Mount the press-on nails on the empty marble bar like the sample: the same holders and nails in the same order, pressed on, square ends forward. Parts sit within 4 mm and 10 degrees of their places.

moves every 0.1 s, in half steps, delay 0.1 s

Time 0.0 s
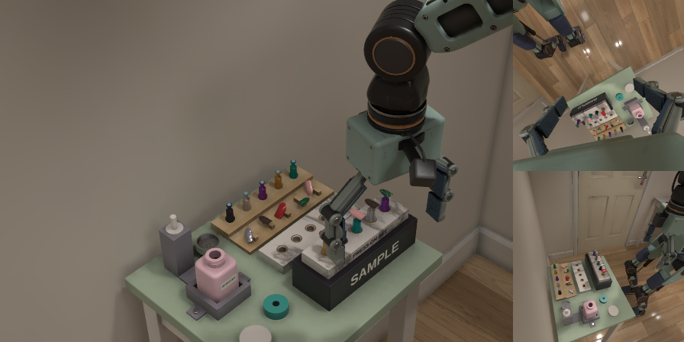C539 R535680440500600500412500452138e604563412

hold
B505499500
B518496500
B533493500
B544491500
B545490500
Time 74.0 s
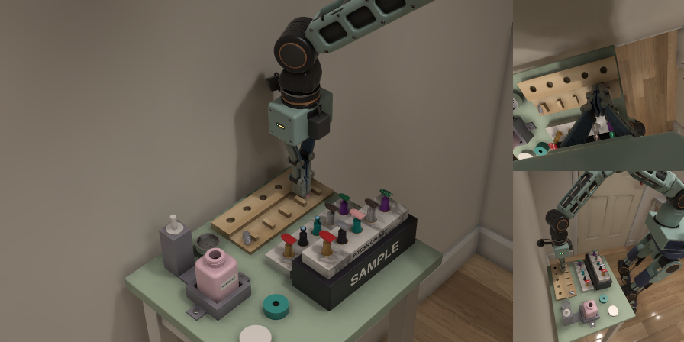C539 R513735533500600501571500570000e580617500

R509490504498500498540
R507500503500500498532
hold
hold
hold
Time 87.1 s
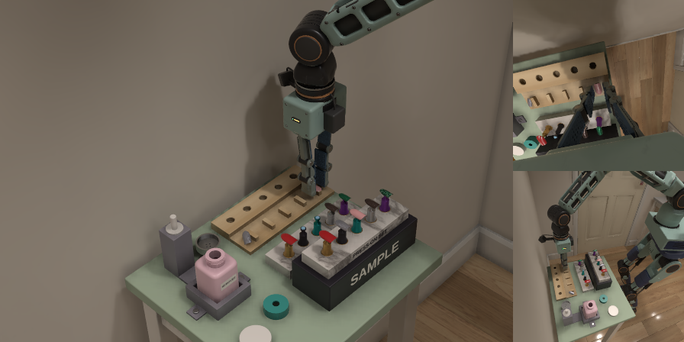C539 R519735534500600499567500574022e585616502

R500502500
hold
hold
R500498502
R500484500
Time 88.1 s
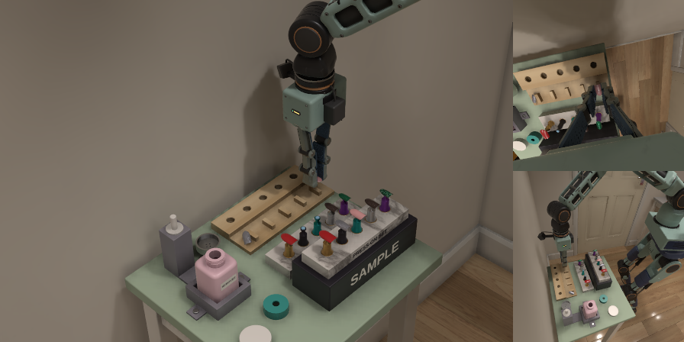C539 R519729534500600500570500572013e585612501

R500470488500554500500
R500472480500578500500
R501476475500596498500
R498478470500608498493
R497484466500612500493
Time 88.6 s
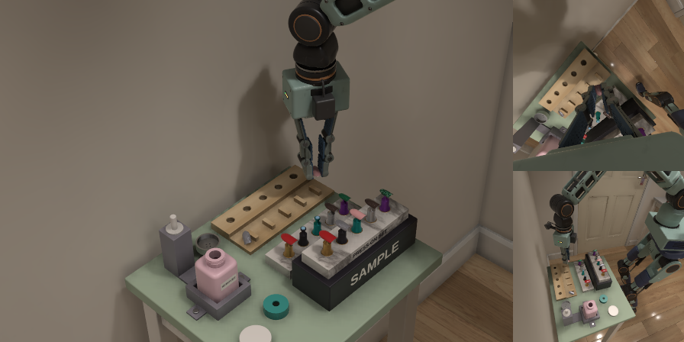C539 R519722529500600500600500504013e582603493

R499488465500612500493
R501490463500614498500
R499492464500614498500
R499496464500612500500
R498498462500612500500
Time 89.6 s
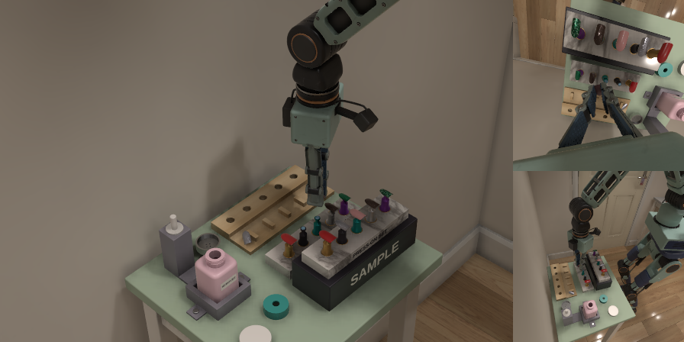C539 R518721509500600500453500412013e569591469

R500512478500560500500
R499514486500532498500
R500514492500512500500
R502512498
R500510500500500500500
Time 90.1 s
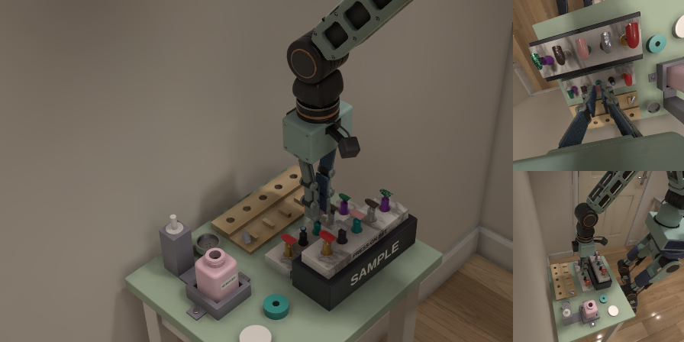C539 R518724506500600500429500429013e566592466

hold
hold
hold
R502504498
R502512498
R502516498
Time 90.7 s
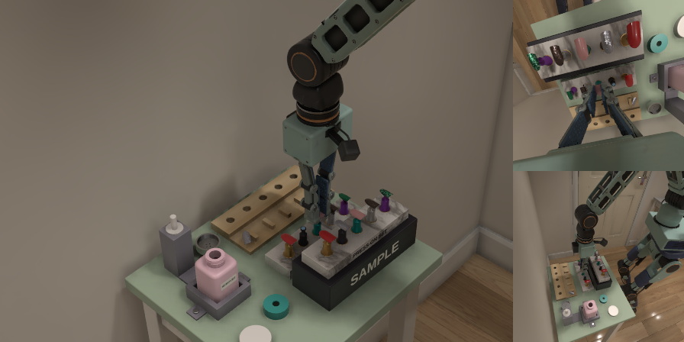C539 R518725506500600500429500429013e566592466

R502518500
R502522500
R502526500
hold
hold
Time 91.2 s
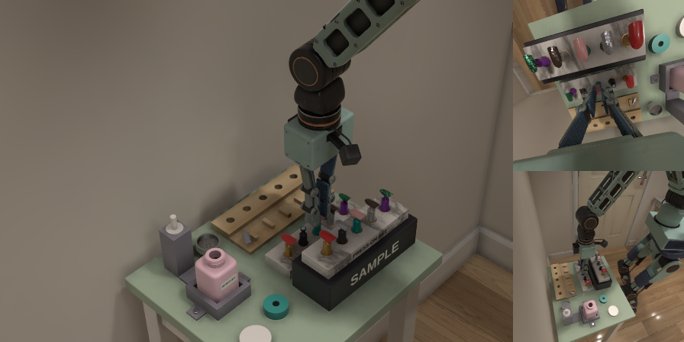C539 R518726506499600500429500429013e565593466

hold
R502512500
R502500500
R502494500
R500488500
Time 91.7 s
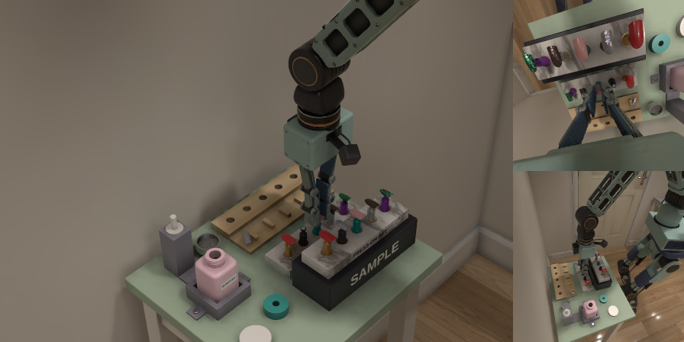C539 R518726506500600500429500429013e565593466

hold
hold
R500500500
hold
hold
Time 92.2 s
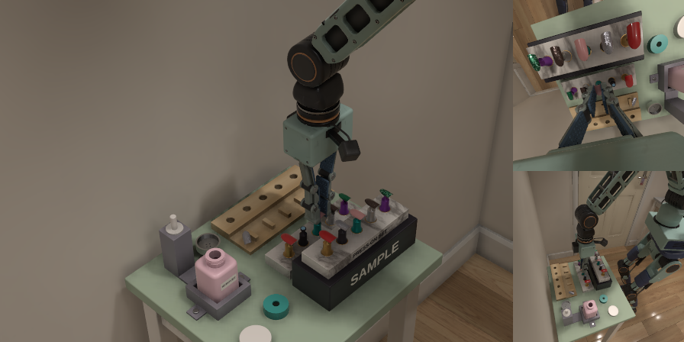C539 R518725506500600500429500429013e566592466

R500506500
R500510500
R500510500
R500506500500500500510
R500504500500500500508
hold
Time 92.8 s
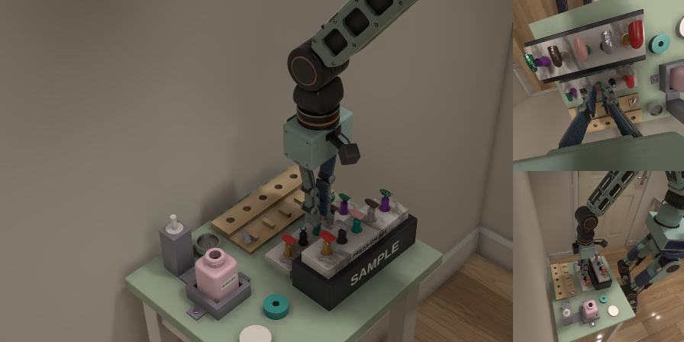C539 R518726506500600500429500429014e565593466

hold
R500498500
R500494500
R500488500
R500486500
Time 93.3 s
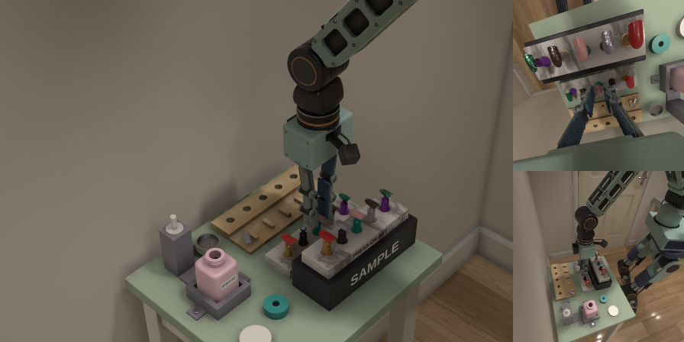C539 R518726506500600500429500429021e565593466

R500486500
R500490500
R500494500
hold
hold
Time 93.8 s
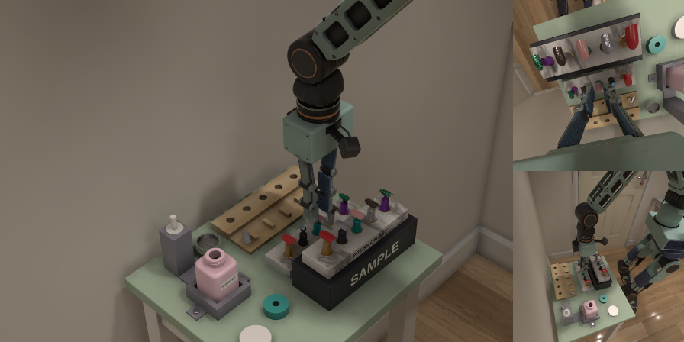C539 R518723505500600500429500429021e566591465

R500500500500500500479
hold
hold
hold
hold
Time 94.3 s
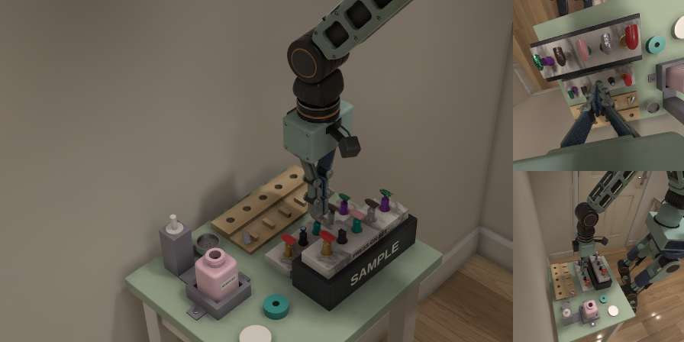C539 R518723505500600500429500429000e566591465

hold
R500502500
R500508500
R500514500
R502518500
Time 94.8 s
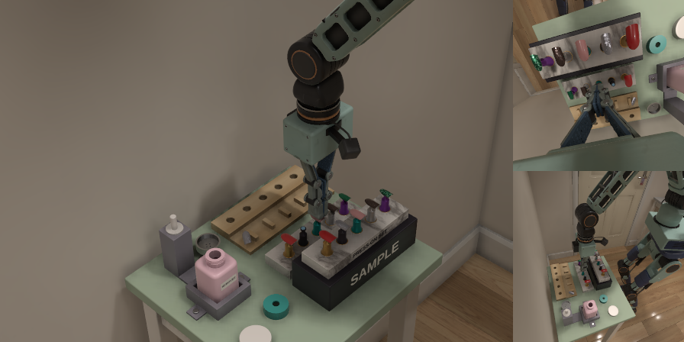C539 R518724505500600500429500429000e566592465

R504522497
R504534497
R504538497
hold
R505536497
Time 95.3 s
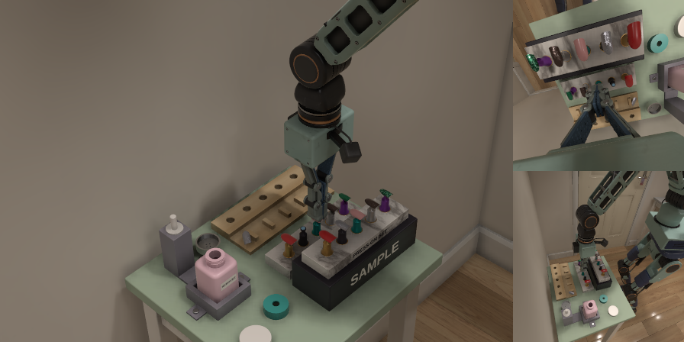C539 R518725506499600501429500429000e565592466

hold
hold
R504514497
R502494498
R500488500
R500486500500500500522
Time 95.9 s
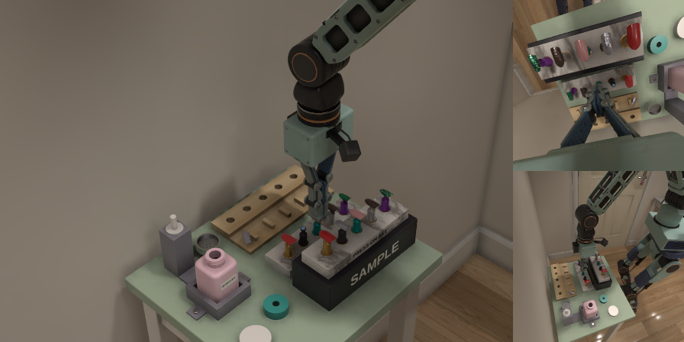C539 R518724505500600500429500429000e566592466

R500492500
hold
hold
hold
hold
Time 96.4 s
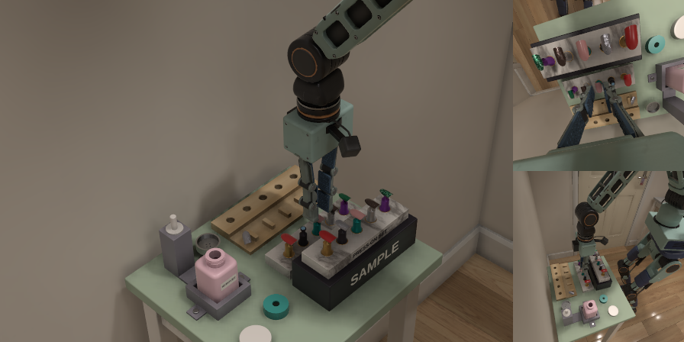C539 R518723505500600500429500429022e567591465

R500502500
R500510500
R500518500
R500518500
R500512500
hold
